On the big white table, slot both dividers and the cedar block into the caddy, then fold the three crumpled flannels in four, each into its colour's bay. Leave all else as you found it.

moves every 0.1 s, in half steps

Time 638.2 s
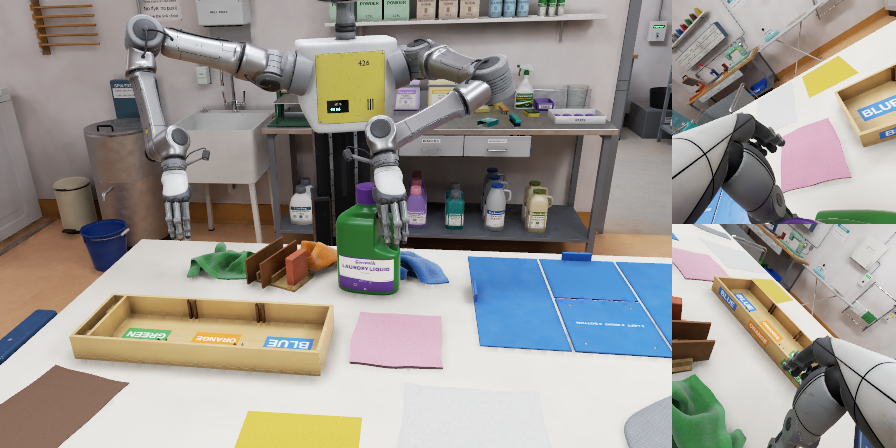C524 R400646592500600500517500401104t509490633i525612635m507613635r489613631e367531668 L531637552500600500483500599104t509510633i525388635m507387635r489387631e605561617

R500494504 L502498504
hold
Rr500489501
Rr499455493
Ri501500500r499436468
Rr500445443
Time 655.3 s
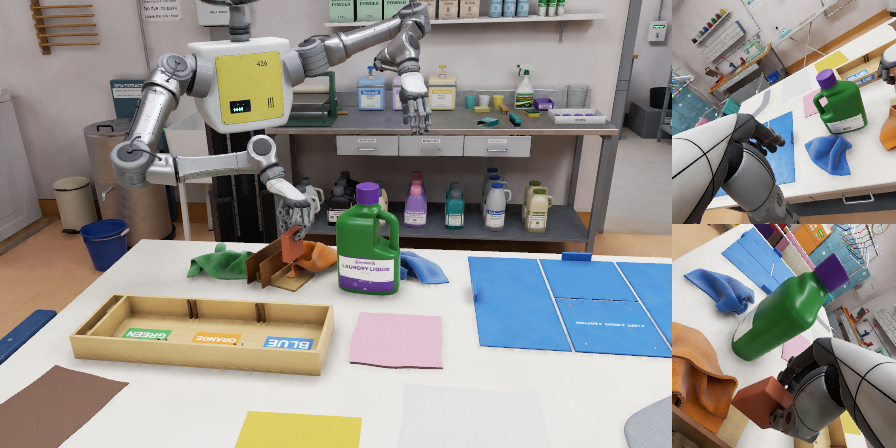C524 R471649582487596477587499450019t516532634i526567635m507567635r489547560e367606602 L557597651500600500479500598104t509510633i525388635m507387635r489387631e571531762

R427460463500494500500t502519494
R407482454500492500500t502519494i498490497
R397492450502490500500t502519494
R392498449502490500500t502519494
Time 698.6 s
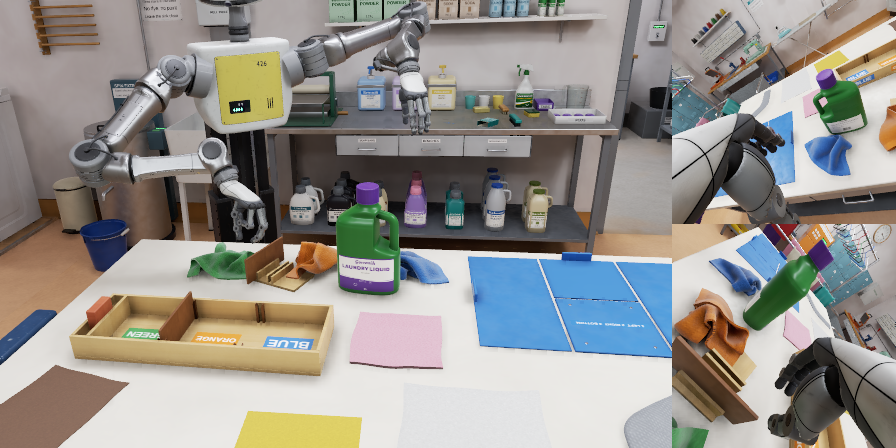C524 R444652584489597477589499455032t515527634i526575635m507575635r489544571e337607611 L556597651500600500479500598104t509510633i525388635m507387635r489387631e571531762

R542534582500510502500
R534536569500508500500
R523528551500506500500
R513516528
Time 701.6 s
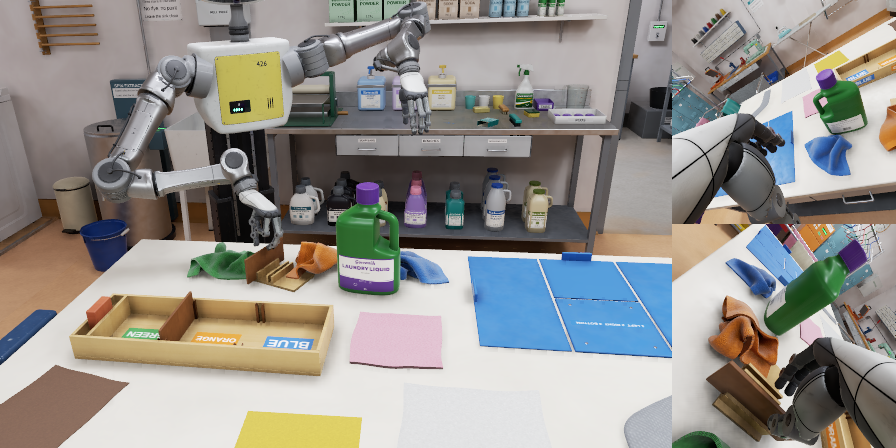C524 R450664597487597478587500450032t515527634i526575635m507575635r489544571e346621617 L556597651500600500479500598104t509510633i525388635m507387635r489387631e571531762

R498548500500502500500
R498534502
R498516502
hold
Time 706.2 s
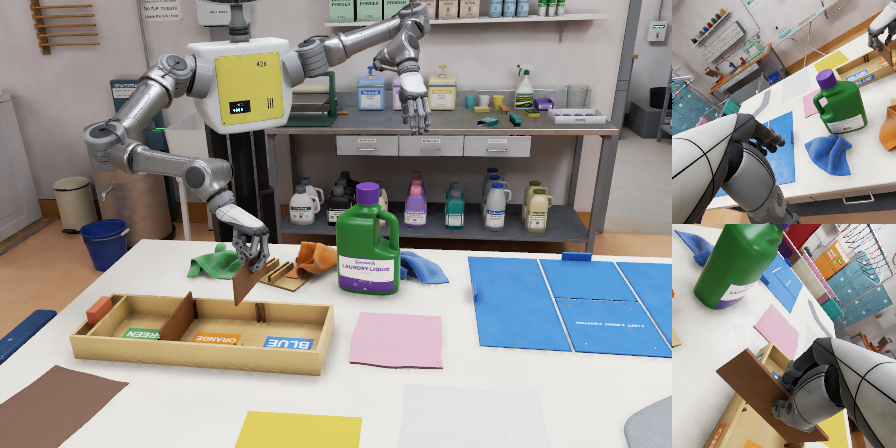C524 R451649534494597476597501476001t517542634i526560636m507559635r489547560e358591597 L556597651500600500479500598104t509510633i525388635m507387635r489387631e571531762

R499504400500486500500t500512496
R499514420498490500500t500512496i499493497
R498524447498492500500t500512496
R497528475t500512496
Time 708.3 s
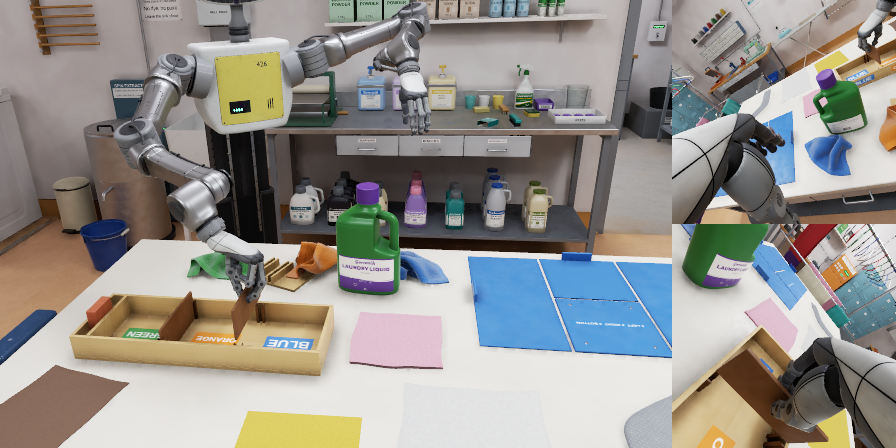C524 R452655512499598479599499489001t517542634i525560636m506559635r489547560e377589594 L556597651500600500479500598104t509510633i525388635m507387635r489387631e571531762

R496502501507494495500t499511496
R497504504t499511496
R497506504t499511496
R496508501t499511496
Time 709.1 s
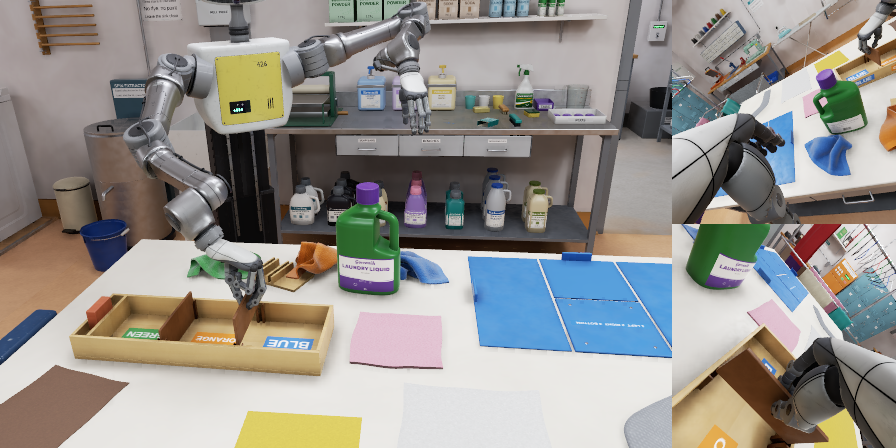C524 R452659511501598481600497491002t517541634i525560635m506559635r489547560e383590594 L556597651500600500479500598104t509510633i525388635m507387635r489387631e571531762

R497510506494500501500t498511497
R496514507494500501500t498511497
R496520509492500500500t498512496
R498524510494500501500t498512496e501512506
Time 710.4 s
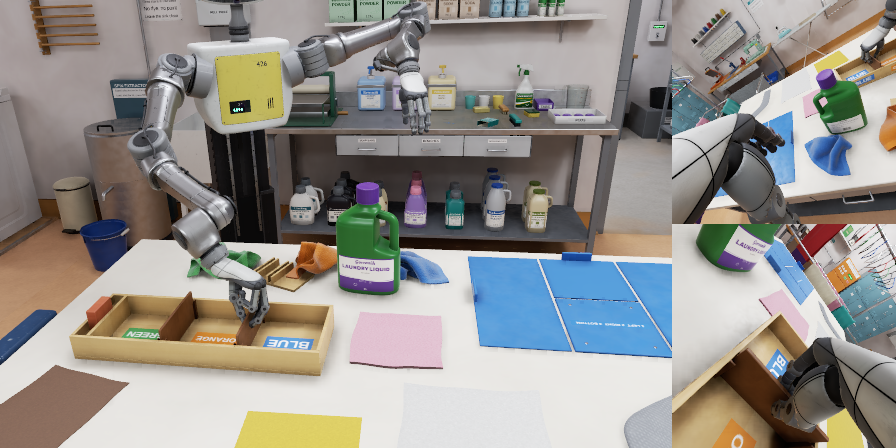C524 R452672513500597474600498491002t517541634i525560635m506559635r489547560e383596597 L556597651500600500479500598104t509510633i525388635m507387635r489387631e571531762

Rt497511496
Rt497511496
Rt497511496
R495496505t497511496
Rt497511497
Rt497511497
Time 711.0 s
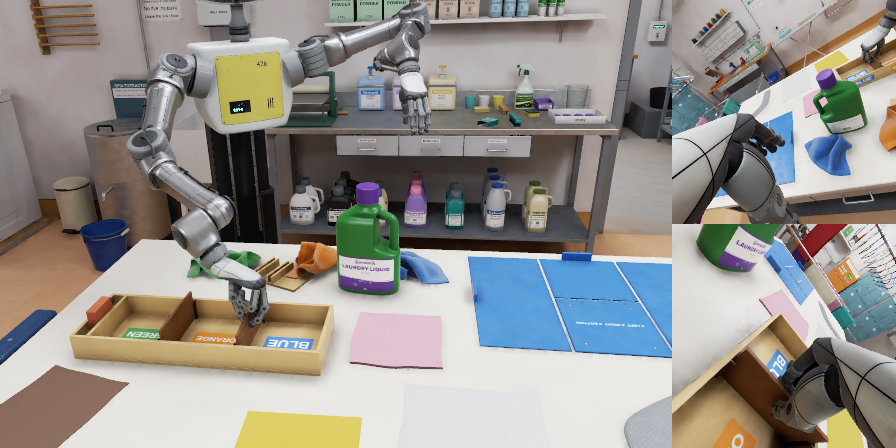C524 R452671513500597474600498492002t517541634i525560635m506559635r489547560e383596597 L556597651500600500479500598104t509510633i525388635m507387635r489387631e571531762

Rt497511496
Rt497509497i499495498m500496498
Rt499503499i500498499m500499499
Rt500499500i500501500m500501500
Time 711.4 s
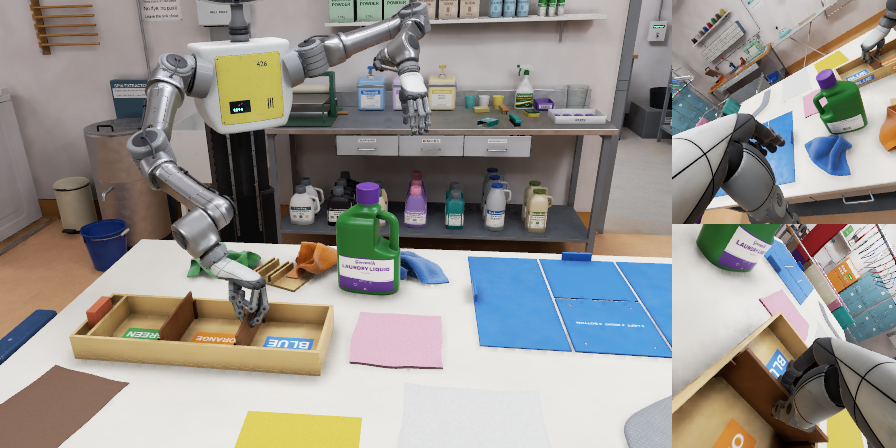C524 R452672513500597474600498491003t517541634i526560635m507559635r489547560e383596597 L556597651500600500479500598104t509510633i525388635m507387635r489387631e571531762

hold
Rt500499500i500501500m500501500
Rt500499500i500501500m500501500
Rt500497500i500503500m500503500
Rt499494500i500506500m500507500r500499503
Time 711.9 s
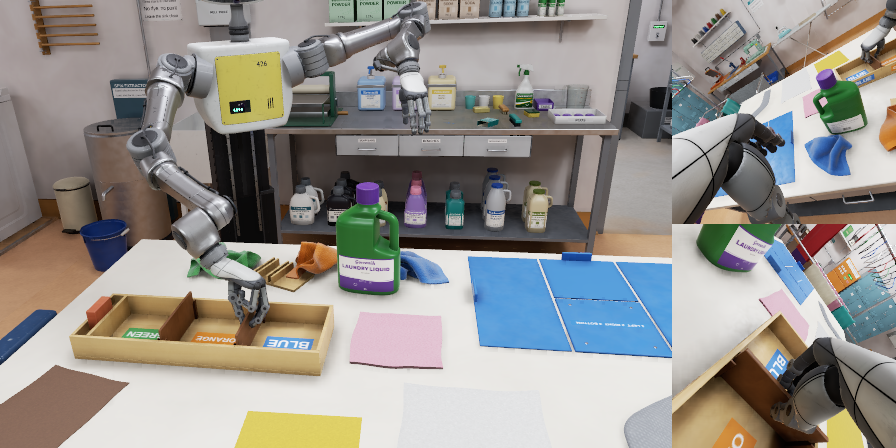C524 R452672513500597474600498491006t517539634i526562636m506561635r489547560e383596597 L556597651500600500479500598104t509510633i525388635m507387635r489387631e571531762

Rt499491500i500509500m500510500r500499506
Rt499492500i500509500m500509500
Rm500506500r500499506
Rr500499505
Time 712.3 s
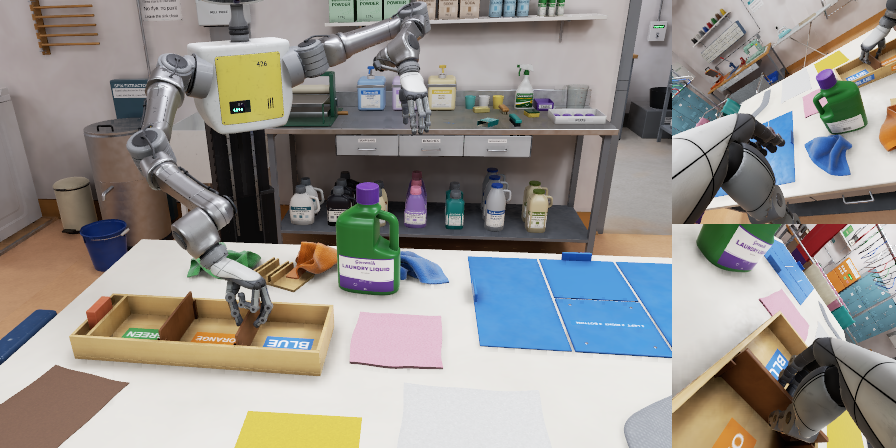C524 R452671513500597474600498491026t515530634i525572636m506572635r489545566e383596597 L556597651500600500479500598104t509510633i525388635m507387635r489387631e571531762

Rr500498504
Rr500499503
hold
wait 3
R497494504
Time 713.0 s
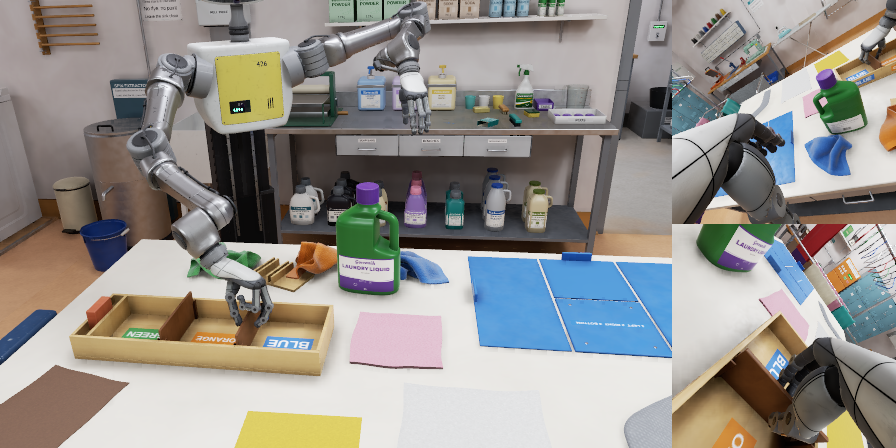C524 R452671513500597474600498491027t515529634i525573636m506573635r489544571e383596597 L556597651500600500479500598104t509510633i525388635m507387635r489387631e571531762

R497482504
R497466504
R497446504
R497428506
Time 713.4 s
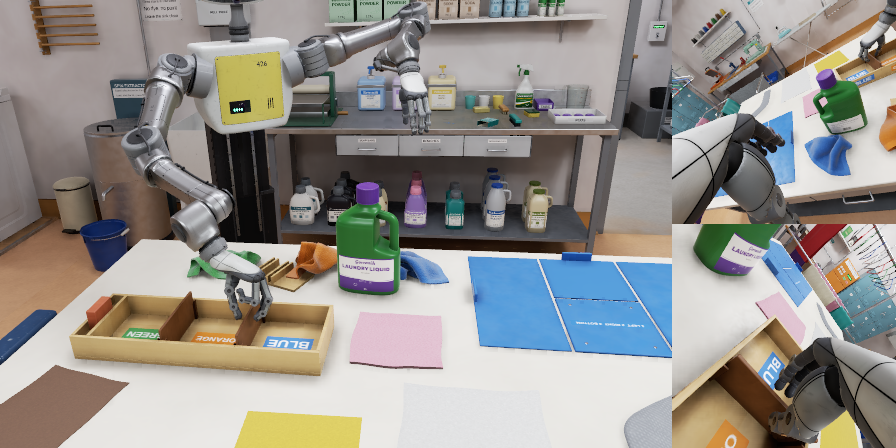C524 R452666513500597474600498491027t515529634i525573636m506573635r489544571e379594596 L556597651500600500479500598104t509510633i525388635m507387635r489387631e571531762

R497414506
R497414504
R498430502e490464490
R500452502e500472492
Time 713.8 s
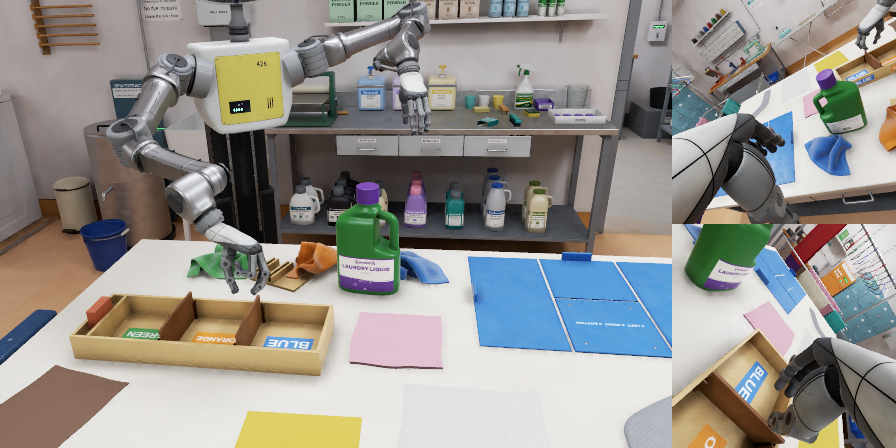C524 R451649513500597474600498491027t515529634i525573636m506573635r489544571e372587593 L556597651500600500479500598104t509510633i525388635m507387635r489387631e571531762

R499474504
hold
hold
hold
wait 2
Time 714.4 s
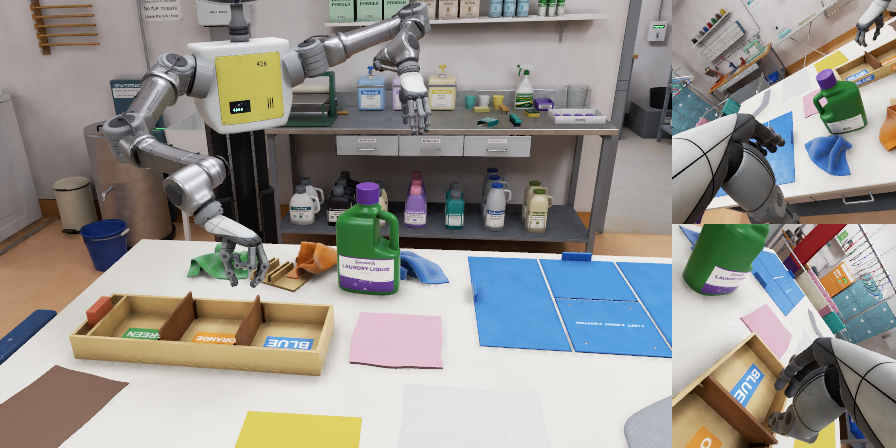C524 R452646513500597474600498491027t515529634i525573636m506573635r489544571e371585593 L556597651500600500479500598104t509510633i525388635m507387635r489387631e571531762

R498500502
hold
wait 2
Rt500498500i500502500
Rt498491501i500511502m500506501r500499505
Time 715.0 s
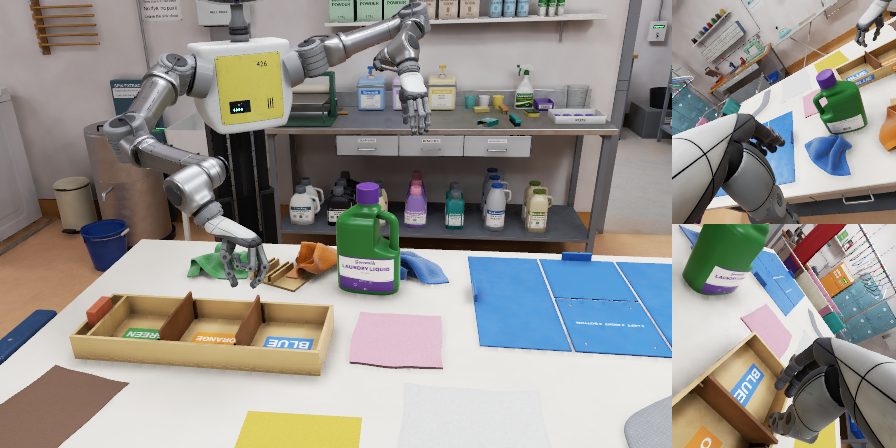C524 R452647513500597474600498491029t515528634i526574636m506573635r489544571e372585593 L556597651500600500479500598104t509510633i525388635m507387635r489387631e571531762

Rt496477502i500522503m500520502r499501526
Rt495470500i500532500m500532501r498529554
Rt495471497i499528497m500527500r499558554
Rt497481497m500522498r501560533
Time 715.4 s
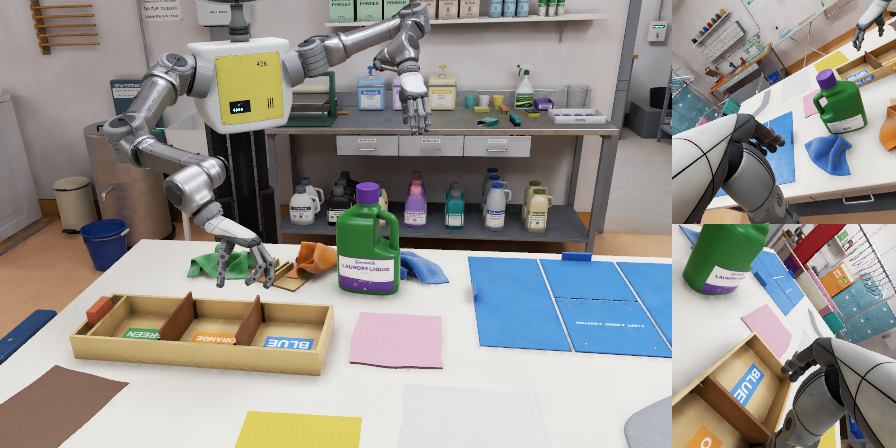C524 R452647513500597474600498491087t510500635i525605637m507602637r487567625e372585593 L556597651500600500479500598104t509510633i525388635m507387635r489387631e571531762

Rm500511498r501539507
Rr501519498
Ri500501500r500511498
B500501497
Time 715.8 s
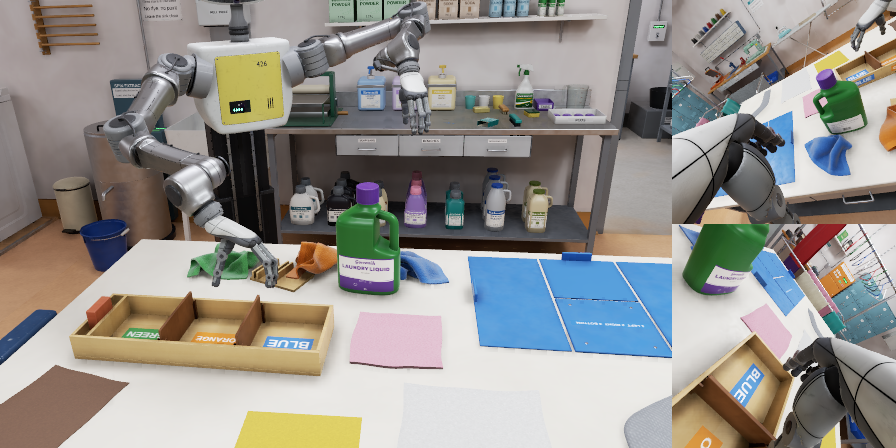C524 R452647513500597474600498491104t509490633i525613635m507613635r489611631e372585593 L556597651500600500479500598104t509510633i525388635m507387635r489387631e571531762

B498503488
Rr500501500 B497506474
B495510460
B494514448
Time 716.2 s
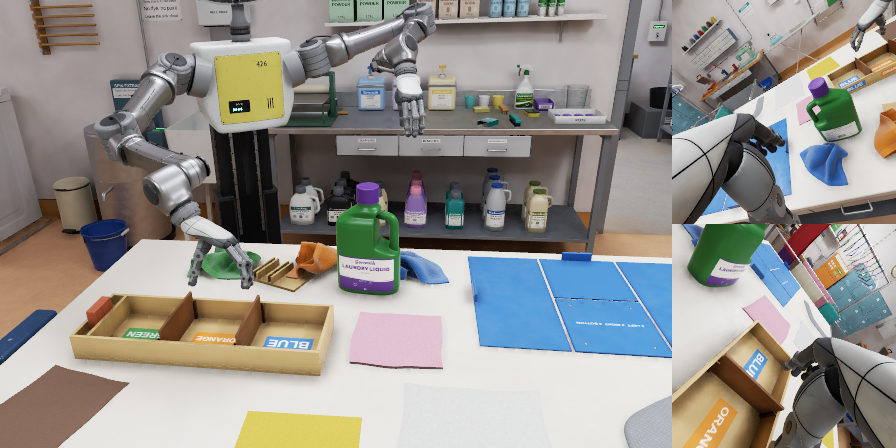C524 R435647513497597474599498483104t509490633i525612635m507613635r489613631e364585598 L551597642500600500487500599104t509510633i525388635m507387635r489387631e574531754

B492516438
B492518429
B491519424
B491520421
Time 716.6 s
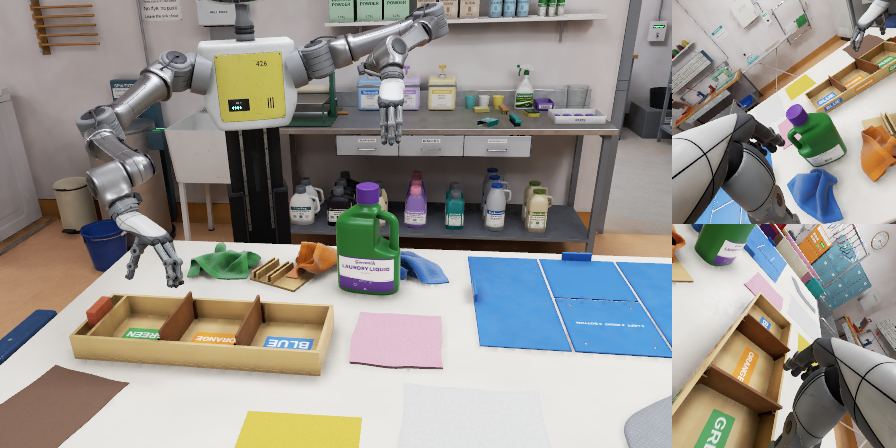C524 R395647521492597475593498463104t509490633i525612635m507613635r489613631e344585618 L535597623500600500507500600104t509510633i525388635m507387635r489387631e580531730

B491520422
B492520424
B492518430
B493516438
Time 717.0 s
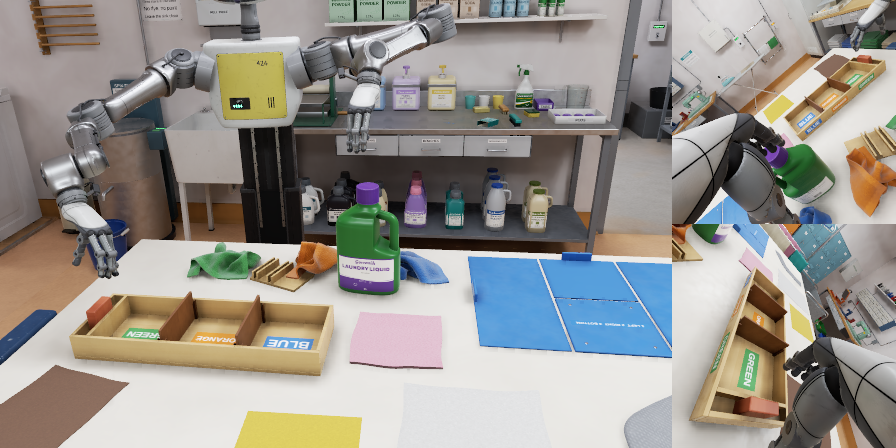C524 R357647538488597478583498445104t509490633i525612635m507613635r489613631e327585643 L515597608500600500528500596104t509510633i525388635m507387635r489387631e582531701

B494513448
B495510460
B496506474
B498503488
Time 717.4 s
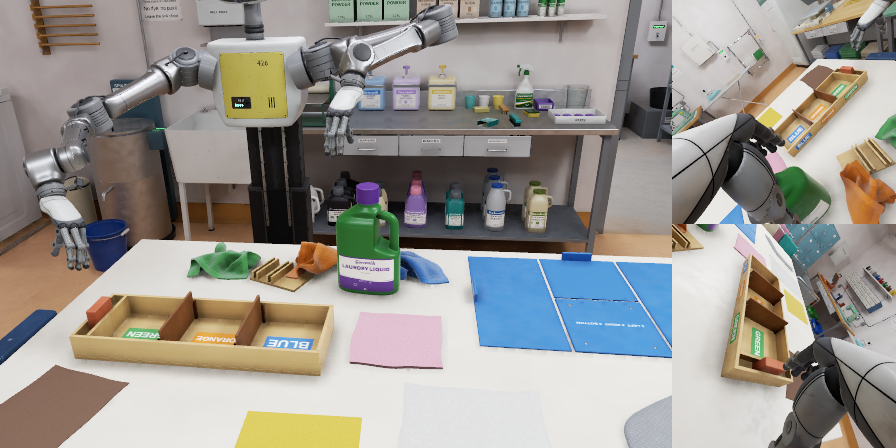C524 R340647548485597479577498436104t509490633i525612635m507613635r489613631e320585659 L504597602500600500538500593104t509510633i525388635m507387635r489387631e580531686

hold
R501498502
hold
hold
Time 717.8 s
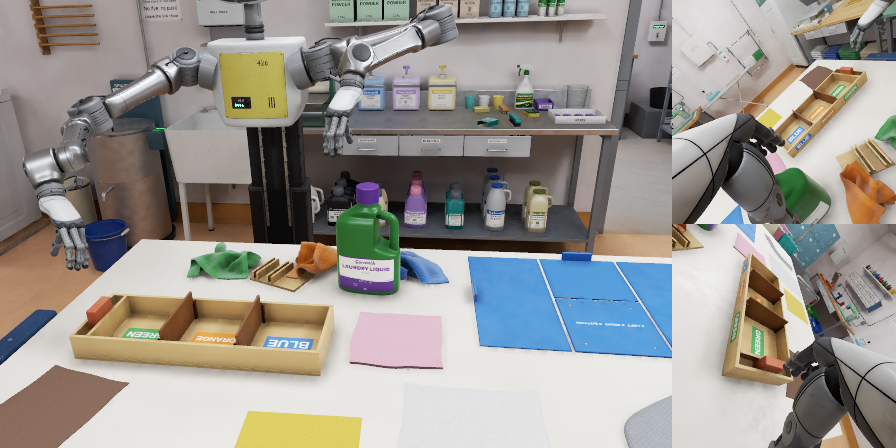C524 R340647548485597479577498436104t509490633i525612635m507613635r489613631e320585660 L504597602500600500538500592104t509510633i525388635m507387635r489387631e580531685

hold
R514498516t501504501i500499500m500498500r500498500
R530498528501502497500t501508501i500495501m500495500r500494500
R551500547503502497500t502511501i500492500m500492500r500491500
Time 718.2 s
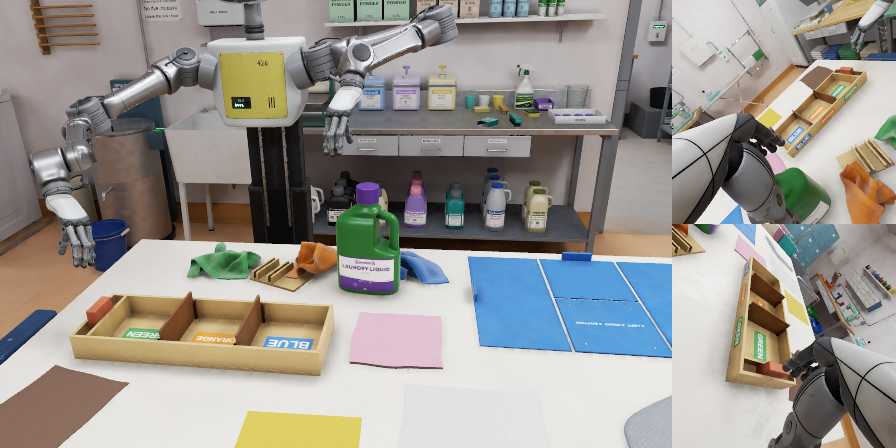C524 R343647551486597479577498436101t509494634i525610635m507611635r489611631e318586662 L504597602500600500538500593104t509510633i525388635m507387635r489387631e580531685

R568500562505504496500t502511500i500490500m500490500r500490500
R582500573506504493500t502510500i500490500m500489500r500489500
R586498576505504491500t502510500i500490500m500489500r500489500
R588500577506504493500t502511500i500490500m500489500r500489500
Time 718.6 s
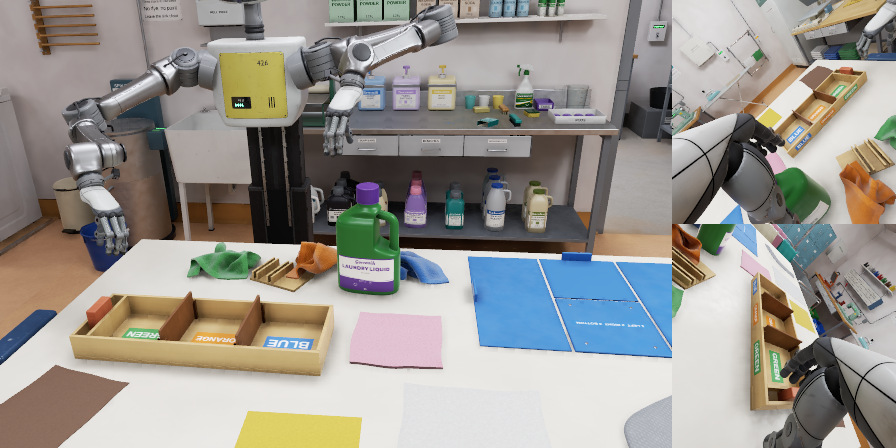C524 R359647564489598483575497434074t511507634i525597636m507598635r489597631e311588669 L504597602500600500538500593104t509510633i525388635m507387635r489387631e580531685

R590500576506504493500t502511500i500489500m500489500r500489500
R590502576506504493500t502511500i500489500m500489500r500489500
R588502577506504493500t501508500i500489500m500489500r500490500
R588500577506504493500t500502500i500499500m500499500r500495500
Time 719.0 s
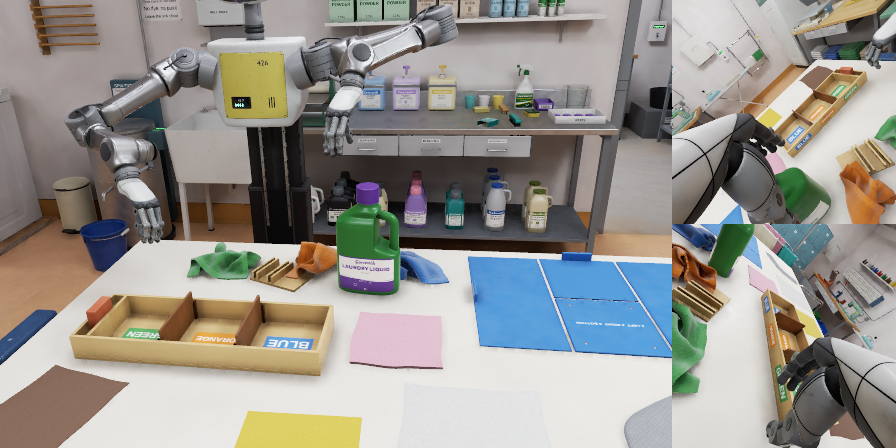C524 R380647582493599487572496431046t514520634i525582636m506582635r489582631e309594674 L504597602500600500538500593104t509510633i525388635m507387635r489387631e580531685

R588500577506504493500t500497500i500499500m500499500r500500501
R588500577506504493500t500500501i500498500m500498500r500498500
R587500575506504493500t500502500i500497500m500498500r500498500
R588502577506504493500t500508499i500495499m500498499
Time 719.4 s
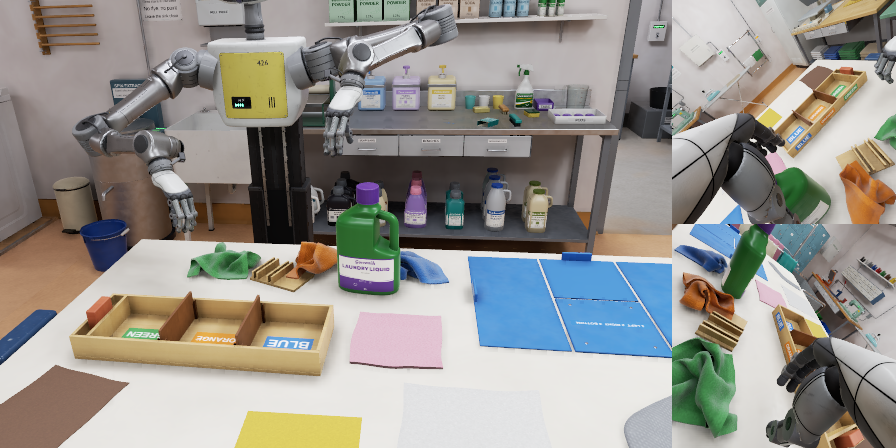C524 R398647597497599490569495428045t514520634i525581636m506581635r489581631e313603675 L504597602500600500538500593104t509510633i525388635m507387635r489387631e580531685

R587504575506504493500t500502500i500498500m500498500
R584514572504502494500t500504500i500498500m500499500
R578530569505502496500t500498500i500501500e542550501
R574550564505502496500m500499500e545558509
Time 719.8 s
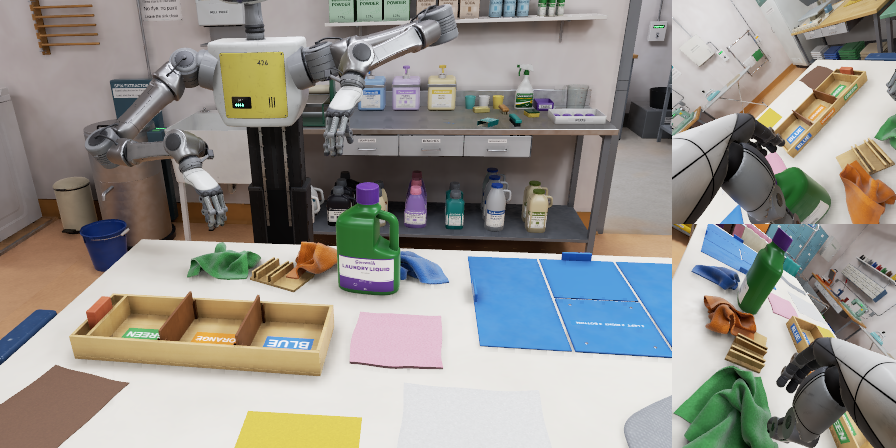C524 R416651612500600494567495426040t514523634i525579635m506580635r489580631e320613676 L505597602500600500538500593104t509510633i525388635m507387635r489387631e580531685

R568566560505502496500e547564519
R563572555503502497500t500499500e548566525
R557568550501502497500
R544552540501500497500
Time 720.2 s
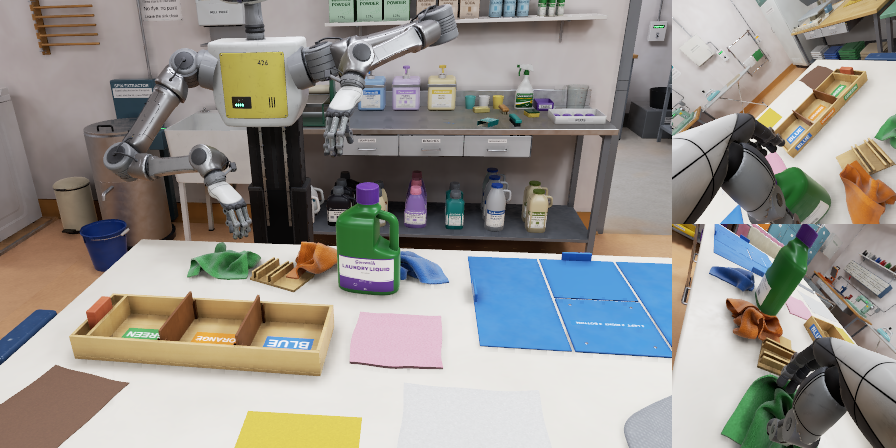C524 R428664621502600496566495425042t514522634i525580635m506579635r489580631e330626680 L505597602500600500538500593104t509510633i525388635m507387635r489387631e580531685

R527534527501500497500
R513516514
hold
hold
hold
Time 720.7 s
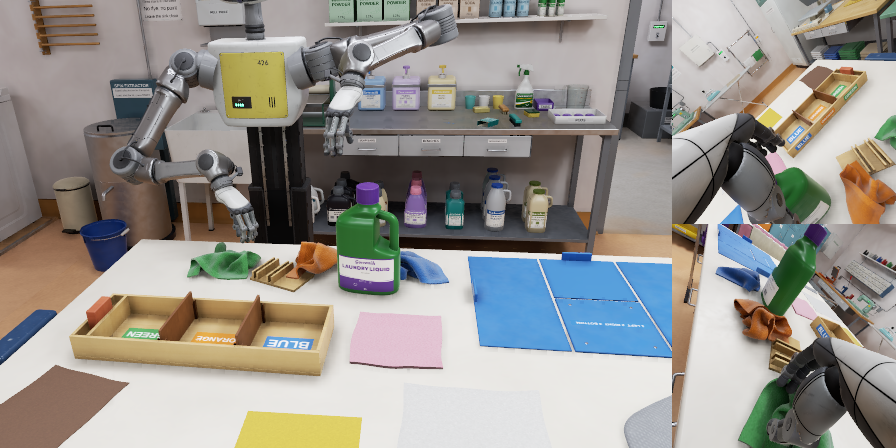C524 R432669625503600496566495425042t514522634i525580635m506579635r489580631e334630683 L504597602500600500538500593104t509510633i525388635m507387635r489387631e580531685

hold
hold
R496498502
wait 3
E509505
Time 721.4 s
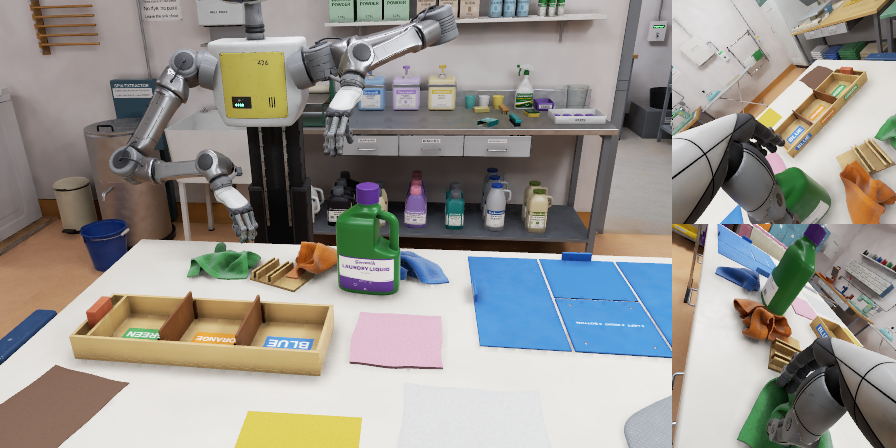C524 R432669624503600496566495425042t514522634i525580635m506579635r489580631e333630683 L505597602500600500538500593104t509510633i525388635m507387635r489387631e580531685

E532520
E563538
E587553
E592555
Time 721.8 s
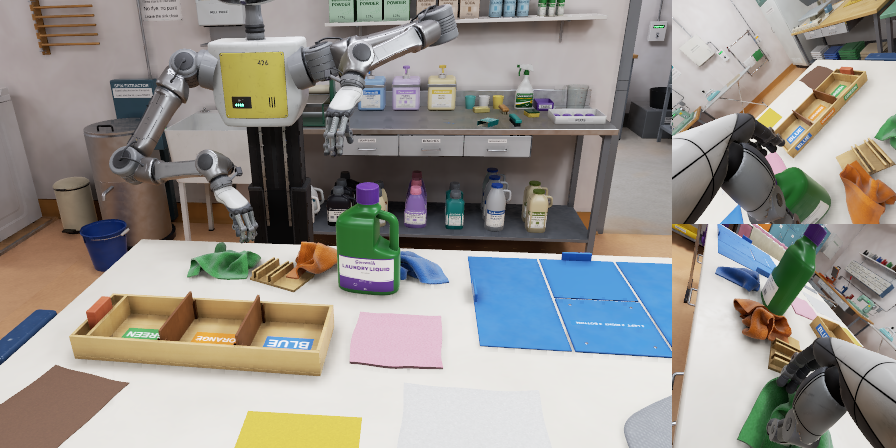C524 R432669624503600496566495425042t514522634i525580635m506579635r489580631e333630683 L505597602500600500538500593104t509510633i525388635m507387635r489387631e580531685

E573544
hold
hold
hold
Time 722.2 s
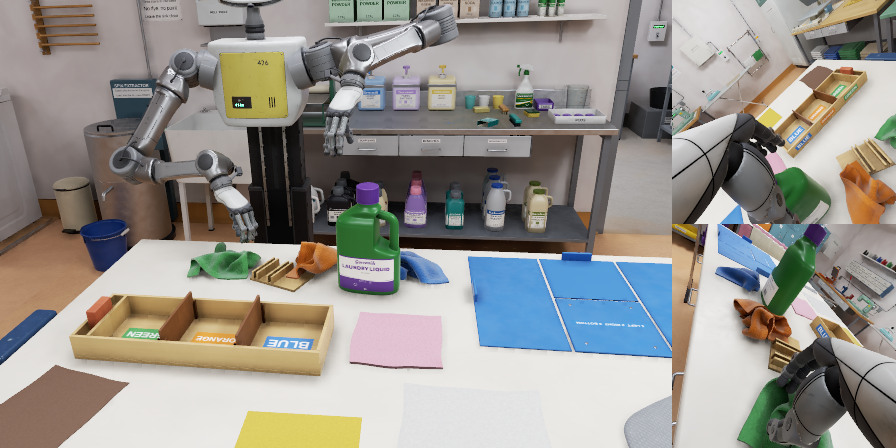C524 R432669624503600496566495425042t514522634i525580635m506579635r489580631e333630683 L505597602500600500538500593104t509510633i525388635m507387635r489387631e580531685

hold
hold
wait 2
R498506502
R498514502
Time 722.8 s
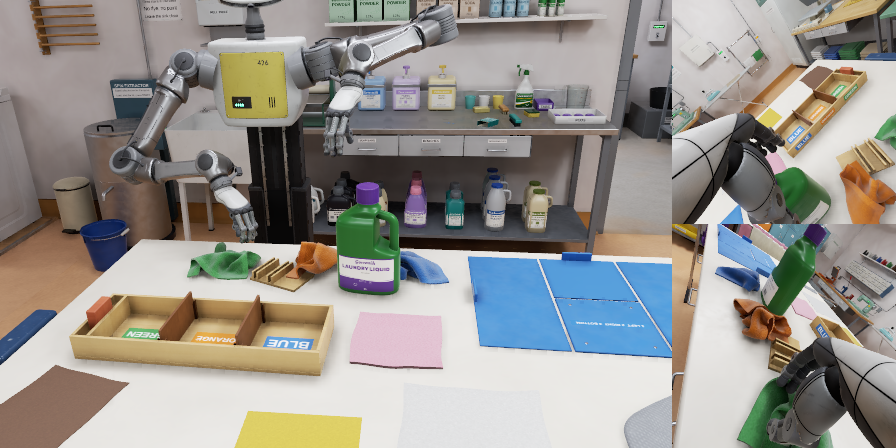C524 R432669624503600496566495425042t514522634i525580635m506579635r489580631e333630683 L505597602500600500538500593104t509510633i525388635m507387635r489387631e580531685

R498526502
R498536502
R498544504
R498544504
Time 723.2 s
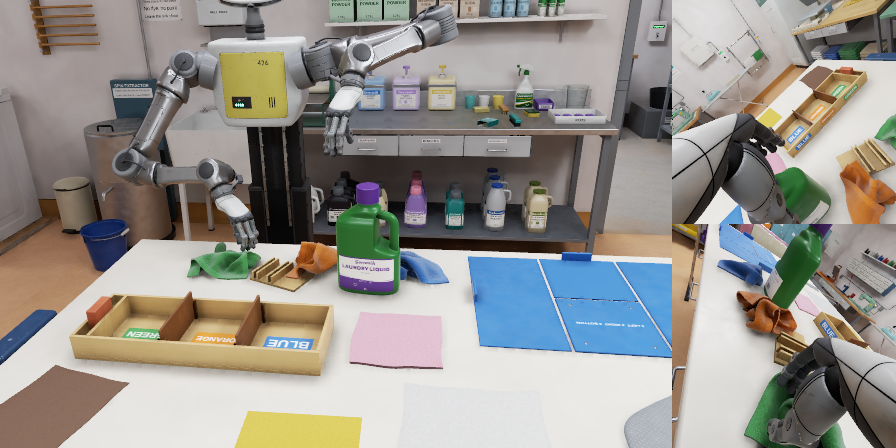C524 R432675624503600496566495425042t514522634i525580635m506579635r489580631e335633686 L505597602500600500538500593104t509510633i525388635m507387635r489387631e580531685

R498538502
R498530502
R498520502
R498510504
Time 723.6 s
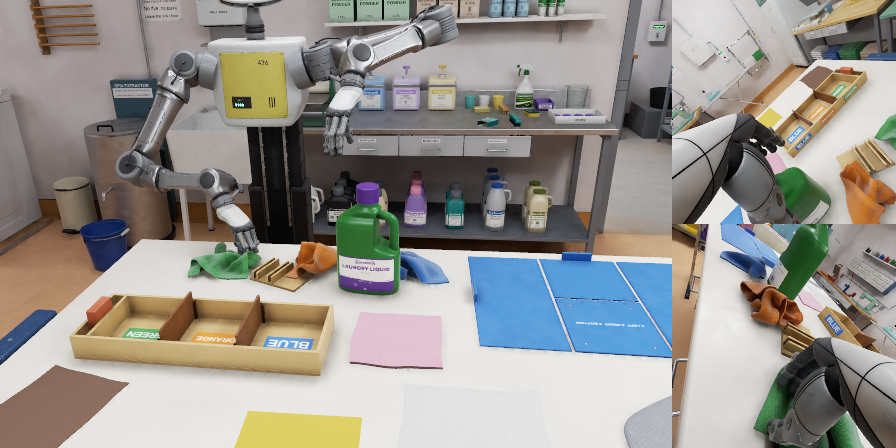C524 R431683624503600496566495425042t514522634i525580635m506579635r489580631e336635688 L505597602500600500538500593104t509510633i525388635m507387635r489387631e580531685

R498506504
Rt500501500i500499500m500499500r500499500
R498504502t501504500i500496500m500496500r500495500
hold
